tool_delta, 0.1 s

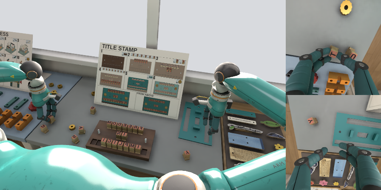R 257 547 496, 0 100 0, 10 0 99, 28, tips 0 -23 145, 12 22 147, -12 22 147. L -404 613 608, -1 100 0, -11 0 -99, 12, tips 0 16 145, 12 -15 147, -12 -12 146. Base. Camera 1451, 1 63 78, 100 -1 0

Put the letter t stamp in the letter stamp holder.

R500500500t500500500i500500500m500500500 L512505463499502498499t500499500i500502499m500499501 B500500500
